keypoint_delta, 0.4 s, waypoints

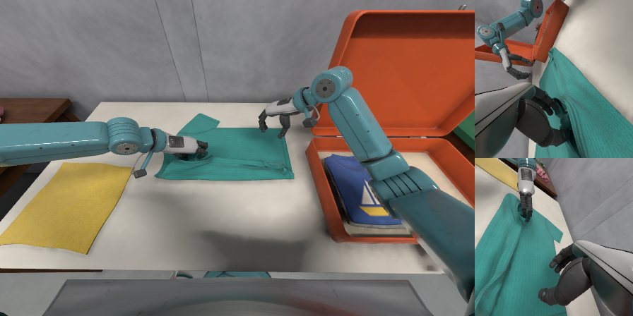R 119 390 391, 0 100 0, -82 0 58, 45, tips 14 17 124, 22 77 126, 4 77 125. L -157 447 341, 0 91 42, -99 8 -15, 41, tips 15 -19 124, 21 -75 125, 4 -75 125. Base. Head 0 54. Camera 492, 0 81 58, 100 0 0

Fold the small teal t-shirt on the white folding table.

R500500500504500498496500502t500500500i500499500m500499500 L498518503495501499504500500t500500500i500500500m500499500 B500500500 E499500
